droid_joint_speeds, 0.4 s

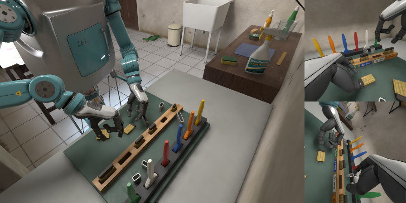R joints 41 76 -51 129 43 -48 20, 450 -291 145, 23 -15 -96, 80 60 10, 22, tips 15 21 124, 15 73 126, 7 43 74. L joints 27 1 -52 99 9 -60 59, 426 -135 69, -7 -57 -82, -99 17 -3, 14, tips 16 -26 123, 16 -67 124, 6 -44 74. Torso joints 328. Base. Camera 714 -502 562, -35 66 -67, 89 45 -3

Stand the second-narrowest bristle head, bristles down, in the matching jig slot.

[0.00, 0.00, 0.00, 0.00, 0.00, 0.00, 0.00, 0.77, 0.000, 0.000, 0.000, 0.000, 0.000, 0.000, 0.000, 0.000, 0.000, 0.00, 0.00, 0.00, 0.00, 0.00, 0.00, 0.00, 0.73, 0.000, 0.000, 0.000, 0.000, 0.000, 0.000, 0.000, 0.000, 0.000, 0.000, 0.000, 0.000, 0.000]
